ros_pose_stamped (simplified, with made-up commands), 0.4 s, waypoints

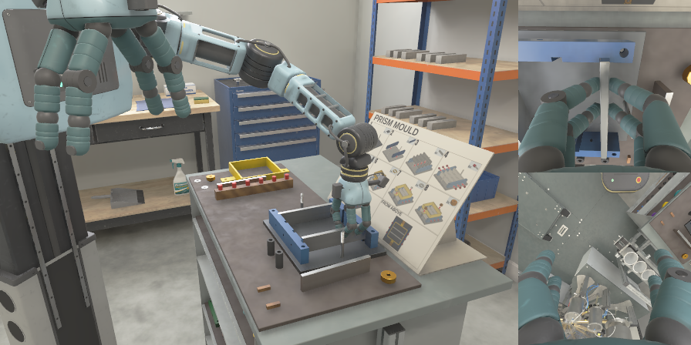R 429 -195 456, 0 0 -100, 0 100 0, 112, tips 19 -66 131, 19 66 131, -19 66 131, -19 -66 131. L 513 357 67, -3 0 -100, 72 -70 -2, 3, tips 19 10 130, 19 -10 130, -19 -10 131, -19 10 130. Base. Camera 710 -457 539, -44 82 -37, 89 46 -3
right_pose: {position: {x: 0.4288, y: -0.1952, z: 0.4560}, orientation: {x: 0.001, y: 1.000, z: 0.000, w: 0.001}}
right_gripper: {position: 0.1117}
right_thumb: {thumb_x: 0.0186, thumb_y: -0.0658, thumb_z: 0.1312}
right_index: {index_x: 0.0186, index_y: 0.0657, index_z: 0.1312}
right_middle: {middle_x: -0.0186, middle_y: 0.0657, middle_z: 0.1312}
right_ring: {ring_x: -0.0186, ring_y: -0.0657, ring_z: 0.1312}
left_pose: {position: {x: 0.5125, y: 0.3565, z: 0.0669}, orientation: {x: -0.921, y: -0.389, z: 0.012, w: 0.006}}
left_gripper: {position: 0.0031}
left_thumb: {thumb_x: 0.0185, thumb_y: 0.0097, thumb_z: 0.1295}
left_index: {index_x: 0.0186, index_y: -0.0096, index_z: 0.1304}
left_middle: {middle_x: -0.0186, middle_y: -0.0097, middle_z: 0.1307}
left_ring: {ring_x: -0.0186, ring_y: 0.0097, ring_z: 0.1304}
base: {forward: 0.0000, left: 0.0000, turn_left: 0.000}

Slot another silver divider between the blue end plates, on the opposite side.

right_pose: {position: {x: 0.4286, y: -0.1953, z: 0.4560}, orientation: {x: 0.001, y: 1.000, z: 0.000, w: 0.001}}
left_pose: {position: {x: 0.5124, y: 0.3567, z: 0.0563}, orientation: {x: -0.921, y: -0.389, z: 0.014, w: 0.005}}
left_gripper: {position: 0.0000}
left_thumb: {thumb_x: 0.0185, thumb_y: -0.0113, thumb_z: 0.1175}
left_index: {index_x: 0.0186, index_y: 0.0250, index_z: 0.1059}
left_middle: {middle_x: -0.0186, middle_y: 0.0251, middle_z: 0.1053}
left_ring: {ring_x: -0.0186, ring_y: -0.0259, ring_z: 0.1051}
base: {forward: -0.0002, left: 0.0000, turn_left: 0.000}
